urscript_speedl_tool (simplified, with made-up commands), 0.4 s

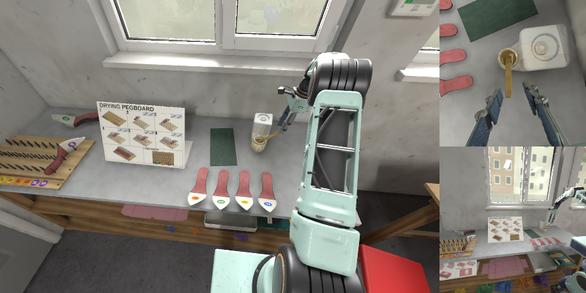R 296 582 638, -19 98 3, 9 -1 100, 46. Base. Head 6 49. Camera 757, 0 75 66, 100 0 0

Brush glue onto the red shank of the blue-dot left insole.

speedl(in_tool([0.003, 0.002, -0.055, 0.01, -0.09, 0.00]), a=5)
rq_move(170)
set_base([0.000, 0.000, 0.000])
set_head([0.00, 0.00])
